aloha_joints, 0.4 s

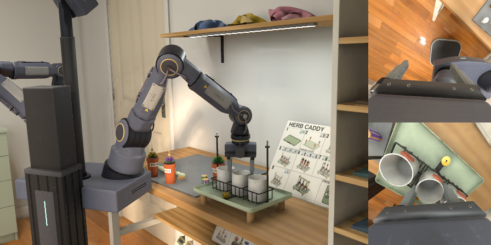R joints -57 -20 -124 102 -30 51 -66, 136 -598 120, 0 0 -100, 20 -98 0, 66. L joints -34 -27 -18 126 -27 87 22, 221 269 289, 0 0 -100, 0 -100 0, 110. Torso joints 505. Base. Camera -1239 -980 564, 90 39 -17, 39 -92 -4
[-0.598, -0.475, -0.310, 2.208, -0.471, 1.519, 0.385, 1.00, -0.996, -0.345, -2.157, 1.782, -0.528, 0.887, -1.159, 0.60, 0.505, 0.000, 0.000, 0.000]

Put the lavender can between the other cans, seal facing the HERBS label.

[-0.598, -0.475, -0.309, 2.207, -0.471, 1.520, 0.386, 1.00, -0.995, -0.348, -2.155, 1.784, -0.532, 0.884, -1.155, 0.72, 0.504, 0.000, 0.000, 0.000]
